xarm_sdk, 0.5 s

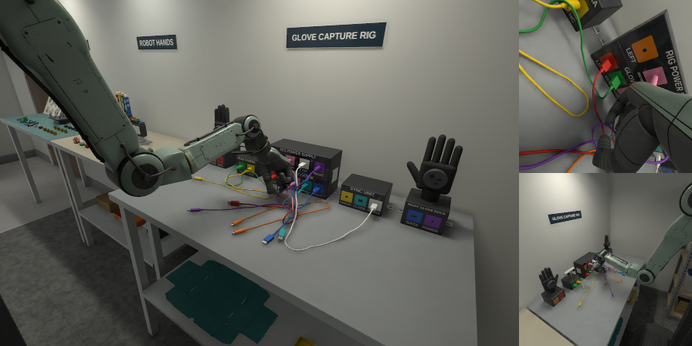R 628 -144 35, -17 -42 -89, 98 1 -19, 11, tips 22 35 128, 24 78 130, 8 53 90, -13 49 80. Base. Camera -71 -559 467, 74 53 -40, 59 -81 1
arm.set_servo_cartesian([628.1, -143.8, 35.0, -168.1, 24.3, 95.3])
arm.set_gripper_position(81)
arm.move_thumb(21.8, 35.2, 128.1)
arm.move_index(23.6, 77.7, 130.4)
arm.move_middle(8.1, 52.8, 89.6)
arm.move_ring(-13.5, 48.6, 79.6)
base.move(0.0, 0.0, 0.0)

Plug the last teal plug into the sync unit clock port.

arm.set_servo_cartesian([628.2, -144.5, 34.4, -168.0, 24.0, 95.0])
arm.set_gripper_position(22)
arm.move_thumb(21.8, 40.2, 128.2)
arm.move_index(23.6, 69.8, 130.5)
arm.move_middle(8.1, 52.8, 89.7)
arm.move_ring(-13.4, 48.3, 79.2)
